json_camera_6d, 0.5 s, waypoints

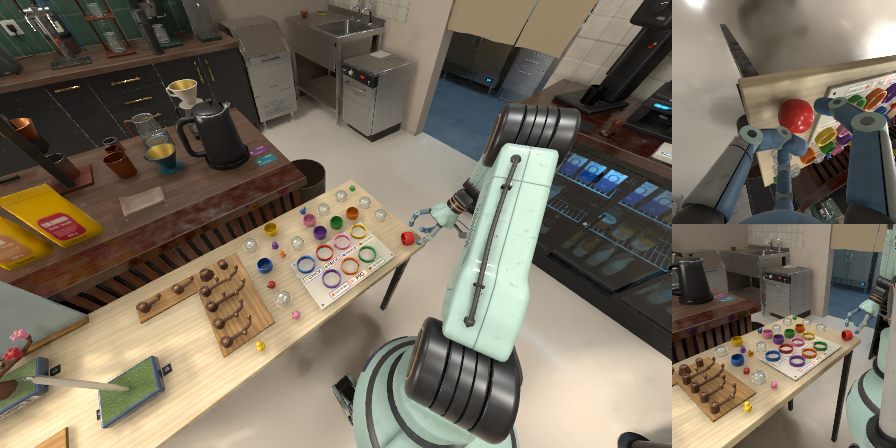R 311 35 866, -49 59 64, -86 -23 -45, 58, tips 0 18 118, 40 23 147, -40 23 147. Base. Camera 754, 0 -62 -78
{"arm": {"position": [0.311, 0.035, 0.866], "rotation": [0.119, 0.774, -0.622, -0.864, -0.228, -0.449], "gripper": 0.058, "thumb": [0.000, 0.018, 0.118], "index": [0.040, 0.023, 0.147], "middle": [-0.040, 0.023, 0.147]}, "base": [0.000, 0.000, 0.000]}

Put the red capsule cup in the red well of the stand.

{"arm": {"position": [0.293, 0.057, 0.890], "rotation": [0.118, 0.774, -0.622, -0.864, -0.229, -0.448], "gripper": 0.064, "thumb": [0.000, 0.026, 0.107], "index": [0.040, 0.023, 0.147], "middle": [-0.040, 0.023, 0.147]}, "base": [0.000, 0.000, 0.000]}
